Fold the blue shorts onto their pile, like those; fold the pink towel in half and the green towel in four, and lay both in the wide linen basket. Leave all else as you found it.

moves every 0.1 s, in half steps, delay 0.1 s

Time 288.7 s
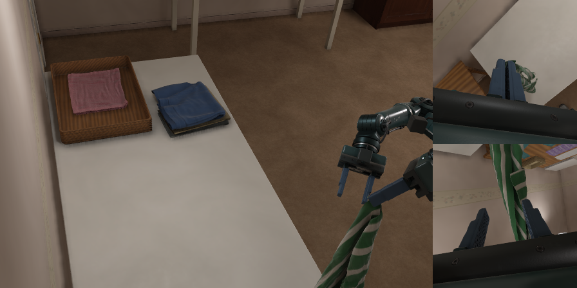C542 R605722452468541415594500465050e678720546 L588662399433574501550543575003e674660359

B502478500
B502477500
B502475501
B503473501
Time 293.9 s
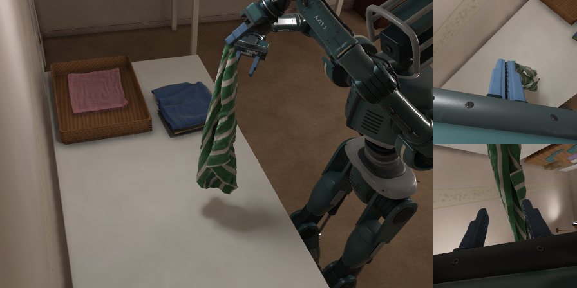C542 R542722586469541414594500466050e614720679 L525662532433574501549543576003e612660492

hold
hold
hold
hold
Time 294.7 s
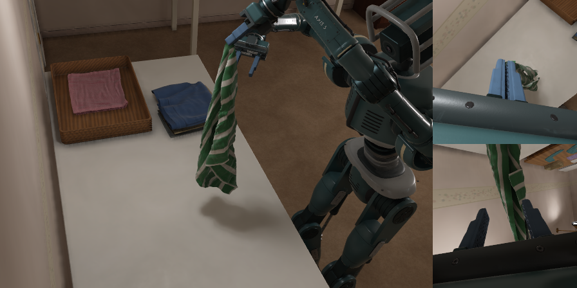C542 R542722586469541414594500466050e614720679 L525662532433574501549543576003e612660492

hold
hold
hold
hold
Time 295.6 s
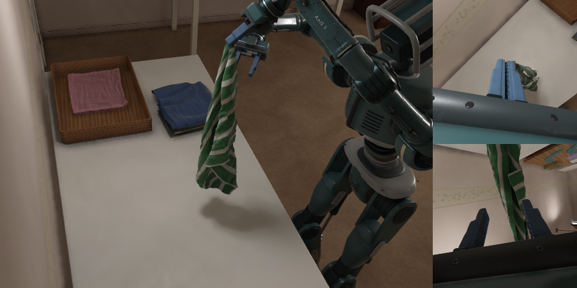C542 R541722585470540413595500468049e613720679 L525662532433574501549543576003e612660492

R478518466497474499500
R474520462496470500500
R471522461496468500500
R469524460496466500500
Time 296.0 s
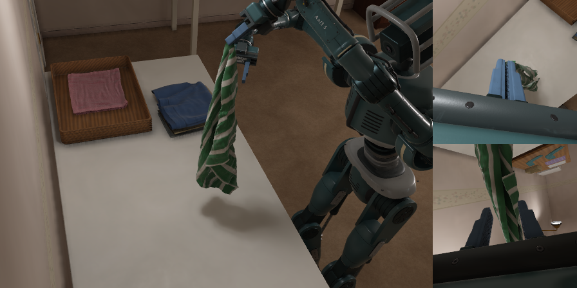C542 R536726577490538408599499489038e598708674 L525662532433574501549543576003e612660492

R470524457496464500500
R470522457494464501500
R471520461494466501500
R473520464496470500500
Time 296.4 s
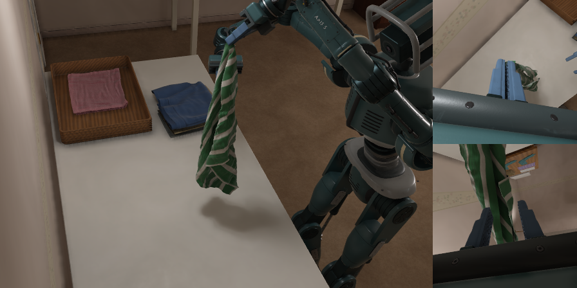C542 R530731570512535407599498512038e584702665 L525662532433574501549543576003e612660492

R477518467496472502500e436492431
R479516472496476502500
R484512477498482501500
R491508487497490499500
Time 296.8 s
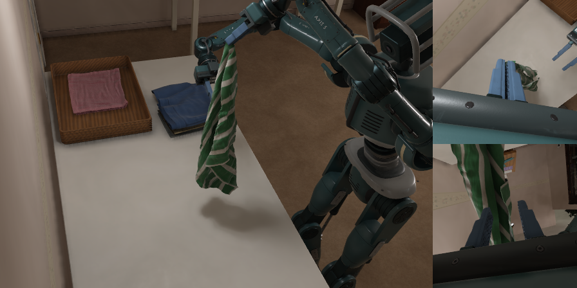C542 R525735562532531411594500534038e569701648 L525662532433574501549543576003e612660492

hold
R501500502500500500500
hold
R501500497500500500492
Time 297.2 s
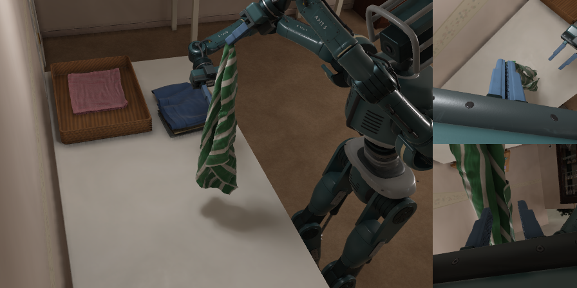C542 R524736561535531412593500537038e568702647 L525662533433574501549543576003e612660492

R504504489
R506506481
R511510472
R513512464
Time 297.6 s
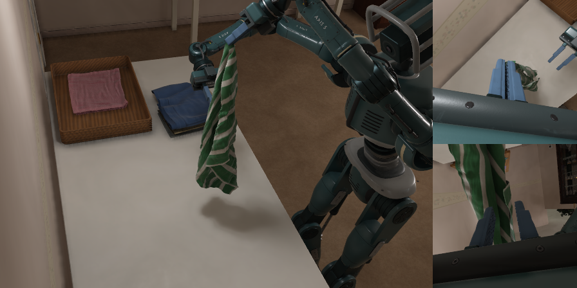C542 R525736559535530412593500537030e567702646 L525662532433574501549543576003e612660492

R517512458
R518514455
R520516454
R519516453e491496482
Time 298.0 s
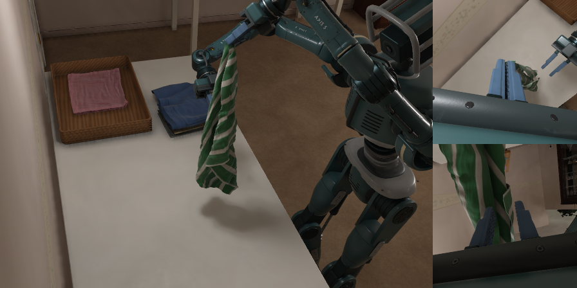C542 R528739549535530412593500537030e565703643 L525662532433574501549543576003e612660492

R518512455
R516510461
R513510469
R508508476
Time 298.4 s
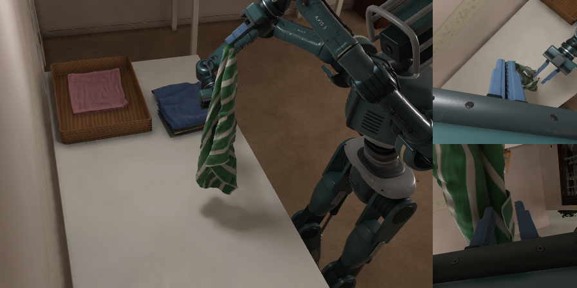C542 R532742540535530412593500537030e563703640 L525662532433574501549543576003e612661492

R504504487
R503502496
hold
hold
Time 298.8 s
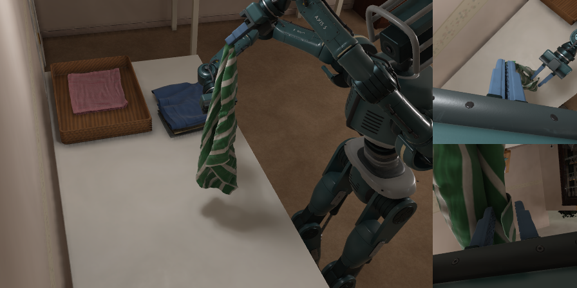C542 R533743538535530412593500537030e563703639 L525662532433574501549543576003e612660492

hold
R500500500500500500470
hold
hold
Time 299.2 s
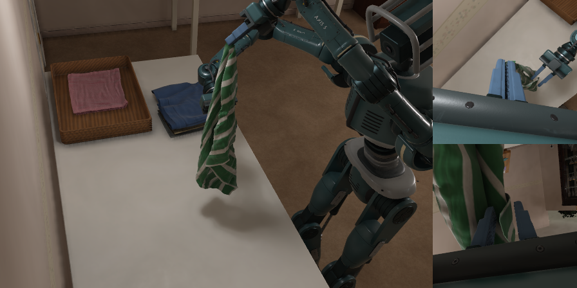C542 R533743538535530411593500537023e563703639 L525662532433574501549543576003e612660492

hold
hold
hold
hold
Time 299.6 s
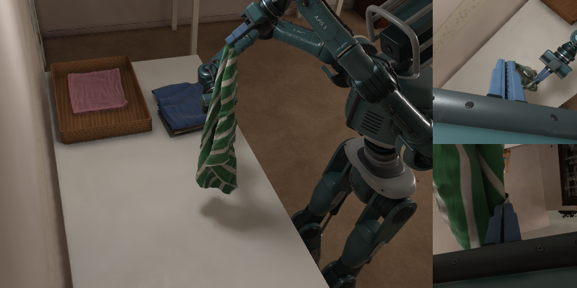C542 R533743538535530411593500537002e563703639 L525662532433574501549543576003e612661492

hold
R501498506504502504500 L505500497497502499500
R502498513508504507500 L511500495
R505496520509504509500 L516500492496502500500
R506494521510504511500 L520500490495504498500
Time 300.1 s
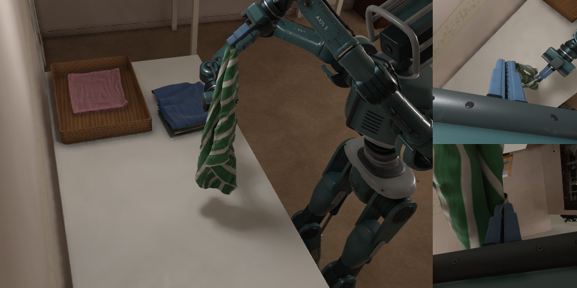C542 R533743540533535412594502535002e564702640 L527662532433575500550544575003e613660491

R506492526511506513500 L521502489492504497500
R506492530513506513500 L521504489492504497500
R505490538514508515500 L523504488492504497500
R505488540514508515500 L527504487492506497500
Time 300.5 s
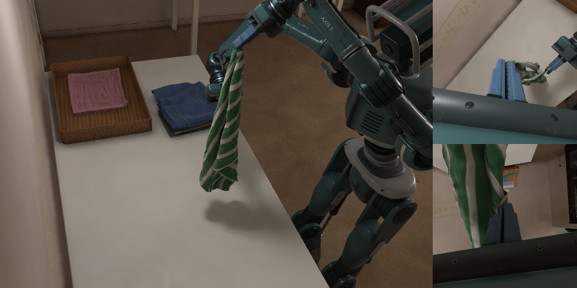C542 R535741547524547415595509531002e570696648 L532663529435576498553548570003e614659485

R505486545517508516500 L529506486490506498500
R503482550518508518500e537492542 L530510485489506496500
R501476555519508520500e539508546 L532510484489506496500
R499472561519510520500e539510543 L532512484489506496500
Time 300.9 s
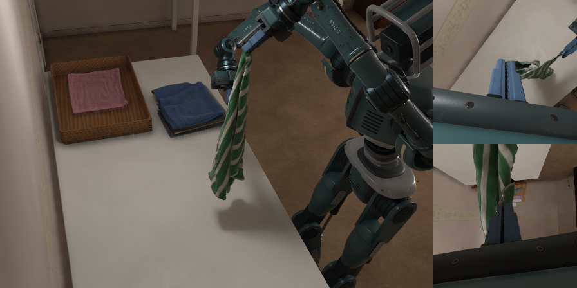C542 R536737557512559420595517527002e578694657 L538665526436577495557552564003e617658478

R499464561521510521500e542502539 L534514483489508496500
R497456562521510521500e542496535 L536514482489508496500
R497450562521510521500 L538516481489508496500
R499444561520510521500 L536518482487506496500
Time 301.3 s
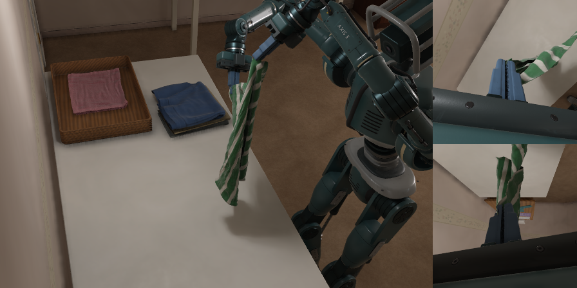C542 R535728570497571430593528523002e587695665 L545668522437578492562555556003e620658471

R501438555521510523500 L536520482487506496500
R502434548522510522500 L536522482489508496500
R504432538521510521500 L535522480489508496500e521498470
R505434533521510521500 L534524478488506495500
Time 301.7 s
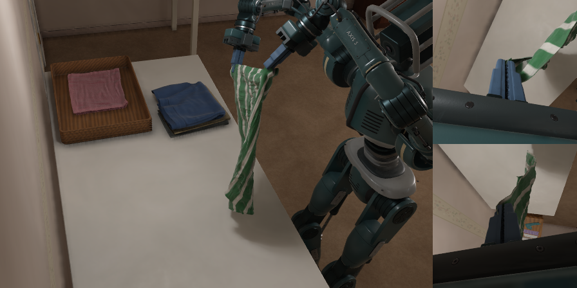C542 R535714581480579443590539522002e592693668 L553673518439578489566558548003e623658465

R508436525520508521500 L534522483488506495500
R510438520519508520500 L534524483489508496500
R513444512519510520500 L532524484489508496500
R515448504518510518500e496474488 L529524483489506496500
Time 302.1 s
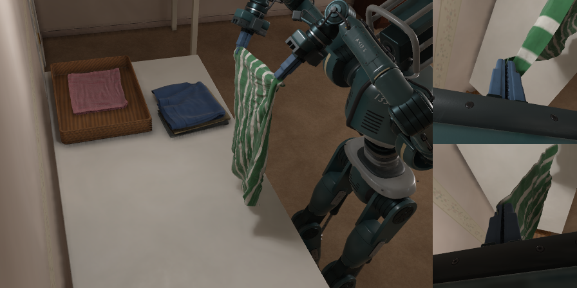C542 R537701585464582456584549522002e593688667 L560678514440579485569560540003e627659459

R516456501518508518500e493476486 L529522486489506496500
R513462500517508516500e493476486 L527522487490504498500
R513466496514506515500e493478486 L525522487492504497500
R514472493513506513500e492480484 L522520487492504497500
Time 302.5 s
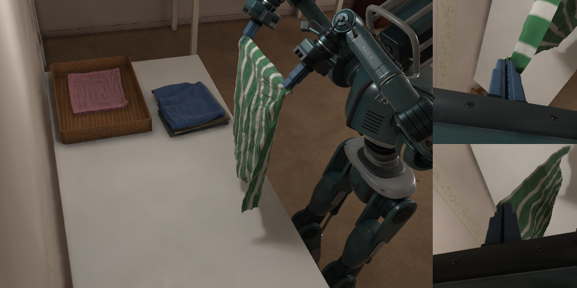C542 R541692585452582469579556524002e591683664 L566683511441579482572561533003e629660455

R514478493511506513500e496482487 L521518489494504496500
R513482494511506513500 L520516490494504496500
R512484496510504511500 L516514492495504498500
R511488495508502507500 L513512494495504498500
